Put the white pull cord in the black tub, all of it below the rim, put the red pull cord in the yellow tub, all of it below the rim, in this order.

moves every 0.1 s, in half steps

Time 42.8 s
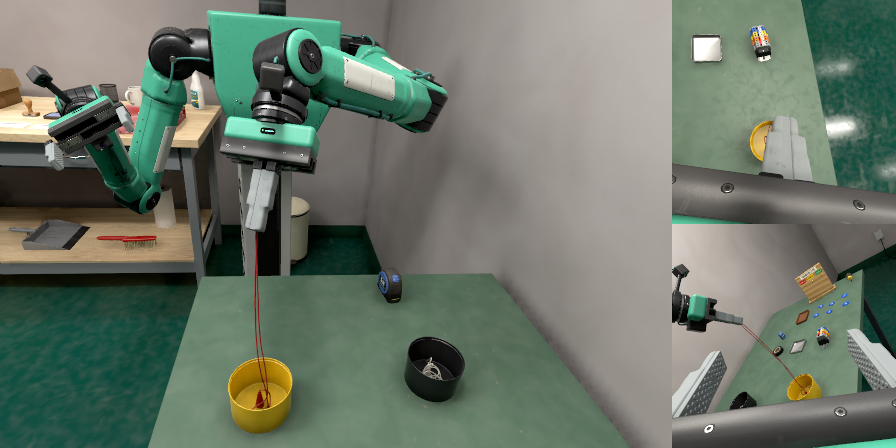C528 R409553396553508416422544455110e370621500 L482563350489582443402500520000e547536451

L502608502
L502608502502500500500
L502608502
L502610502
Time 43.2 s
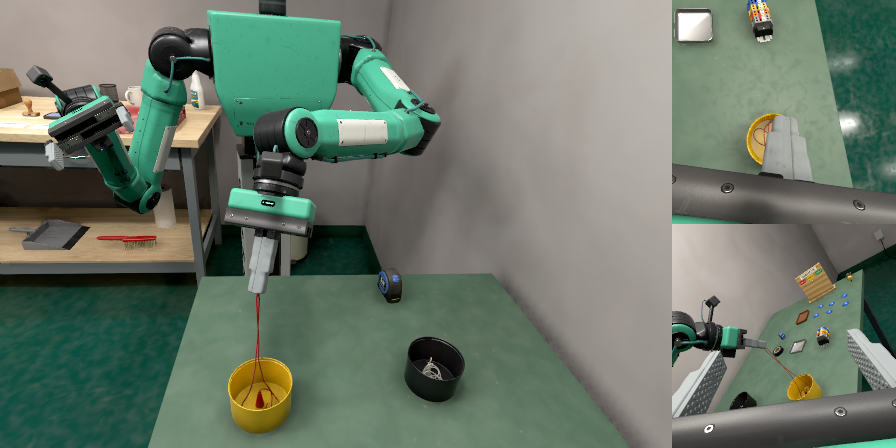C528 R409553396553508416422544455110e370621500 L482587350488582445402500520000e547549453

L502608500502500498500
L502608500
L500608500
L502608500502500500500
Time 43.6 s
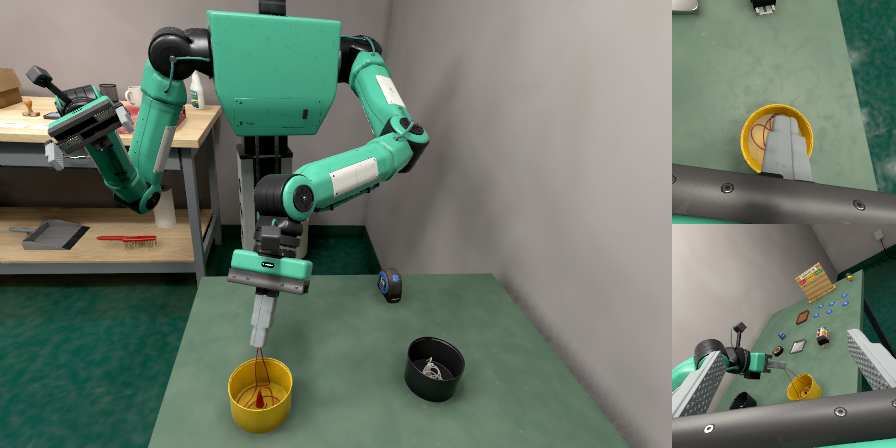C528 R409553396553508416422544455110e370621500 L482611349489583446402500520000e543559455

L502602502
L502588502
L502572500
L502550502500500500500
